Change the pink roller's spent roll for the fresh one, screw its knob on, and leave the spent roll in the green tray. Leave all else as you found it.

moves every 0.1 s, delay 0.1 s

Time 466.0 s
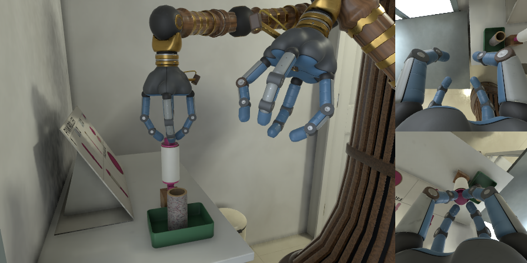C514 R481543420500600500507500400029t500476678i523494677m507524678r476506677e539457506 L533524366458588476419476554078t500549679i548500679m500451678r451500679e637533366

R501469515497501505500i509504501m495508501r493496501e486483533
R501479522495502507500t500497500e483485543
R502487526494503508500t500498500i502502500m498502500r498498500
R503490530493503509500i501501500
R503491535492504510500
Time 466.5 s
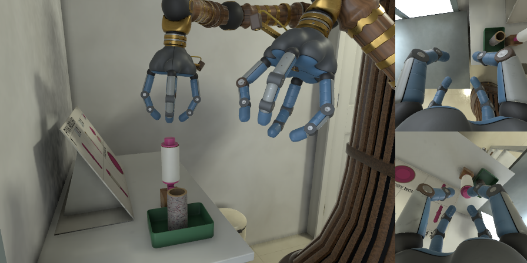C514 R481531428489599494505495400049t500466679i534499679m501534679r466501679e531449527 L533524366458588476419476554078t500549679i548500679m500451678r451500679e637533366

R503493539492504511500e495495563
R503493540491504512500e498495560
R503493539490504512500
R503495538491504511500
R502494531492503509500
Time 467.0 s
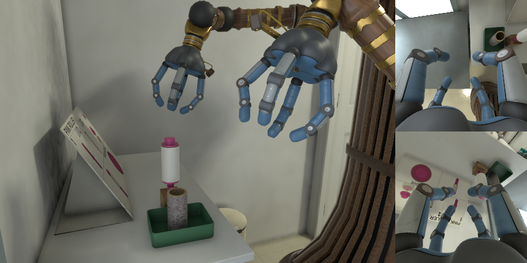C514 R481527448466592480500479402050t500465679i535500678m500535679r466500678e529446562 L533525366458588476419476554078t500549679i548500679m500451678r451500679e637534365

R502496521495502506500
R502498511498501503500e503499514
R502499504499500501500e501499504
hold
hold
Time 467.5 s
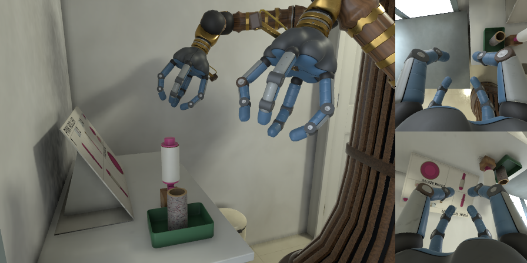C514 R481525457456586474500470404050t500465679i535500678m500535679r466500678e531447577 L533524366458588476419476554078t500549679i548500679m500451678r451500679e637533366

R500499502
hold
hold
R501500502
hold
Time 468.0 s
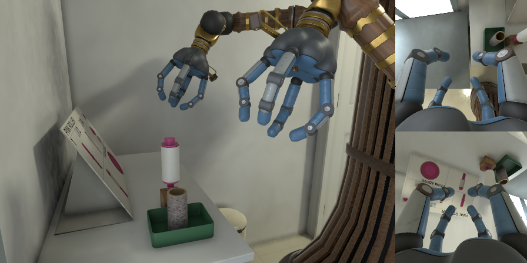C514 R481525457456586474500470404050t500465679i535500678m500535679r466500678e531447577 L533524366458588476419476554078t500549679i548500679m500451678r451500679e637533366

hold
R501499501
hold
R501499501
hold
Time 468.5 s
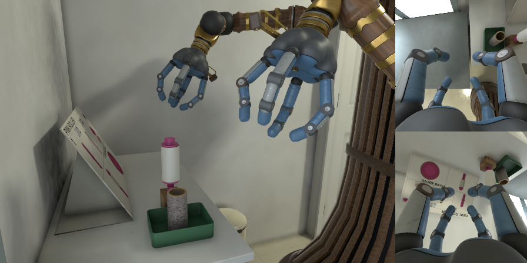C514 R480525457456586474500471404050t500465679i535500678m500535679r466500678e531447577 L533524366458588476419476554078t500549679i548500679m500451678r451500679e637533366

hold
hold
hold
